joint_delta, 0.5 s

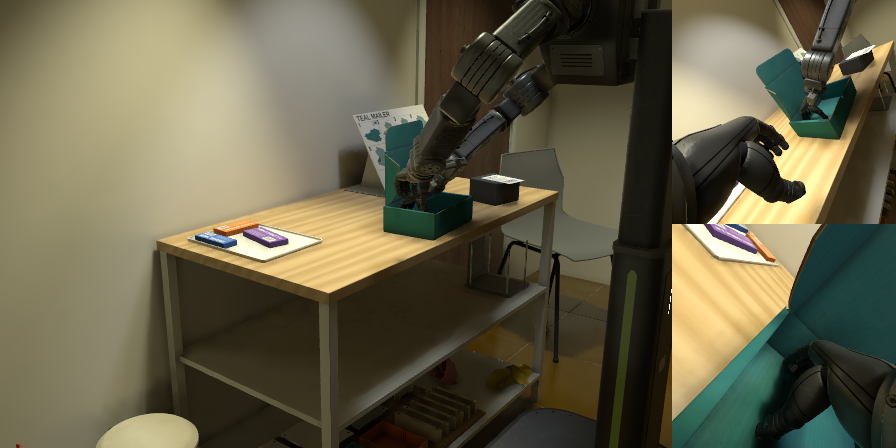R joints 48 -1 -104 53 14 -49 92, 497 53 818, -1 0 -100, 100 7 -1, 75, tips 12 -5 104, 18 84 105, 3 82 106, -11 85 102, -23 83 88. L joints -24 73 -27 114 -50 2 107, 343 269 952, 16 -28 -95, -81 51 -29, 44, tips 13 -11 105, 18 -68 105, 3 -68 106, -10 -68 102, -23 -69 92. Torso joints 919. Base. Camera -521 1587 1339, 62 -73 -27, -76 -64 -1

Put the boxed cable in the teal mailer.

R565642507822516333520502t500500500i500500500m500503499r500500500l500501500 L497501503502500500500501t500500500i500500500m500500500r500500500l500500500 T499 B500500500
